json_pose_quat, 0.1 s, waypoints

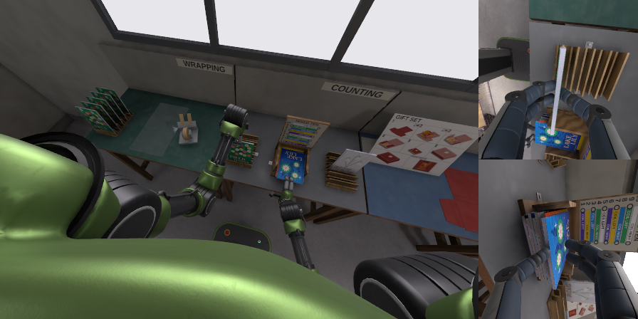R 452 -156 883, 96 0 -28, 28 0 96, 22, tips 0 -21 145, 12 19 146, -12 19 146. L 549 135 1005, -13 -1 -99, 99 2 -13, 0, tips 0 7 145, 12 -10 146, -12 -10 146. Base. Camera 95 16 1693, 45 12 -88, 25 -97 0
{"right": {"position": [0.452, -0.156, 0.883], "rotation": [0.423, 0.565, 0.566, 0.425], "gripper": 0.022, "thumb": [0.000, -0.021, 0.145], "index": [0.012, 0.019, 0.146], "middle": [-0.012, 0.019, 0.146]}, "left": {"position": [0.549, 0.135, 1.005], "rotation": [0.042, -0.697, -0.715, 0.047], "gripper": 0.000, "thumb": [0.000, 0.007, 0.145], "index": [0.012, -0.010, 0.146], "middle": [-0.012, -0.010, 0.146]}, "base": [0.000, 0.000, 0.000]}

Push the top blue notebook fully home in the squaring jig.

{"right": {"position": [0.472, -0.156, 0.883], "rotation": [0.426, 0.561, 0.564, 0.431], "gripper": 0.021, "thumb": [0.000, -0.020, 0.145], "index": [0.012, 0.018, 0.146], "middle": [-0.012, 0.018, 0.146]}, "left": {"position": [0.549, 0.137, 1.065], "rotation": [0.044, -0.695, -0.716, 0.050], "thumb": [0.000, -0.021, 0.126], "index": [0.012, 0.014, 0.134], "middle": [-0.012, 0.013, 0.133]}, "base": [0.000, -0.001, 0.000]}
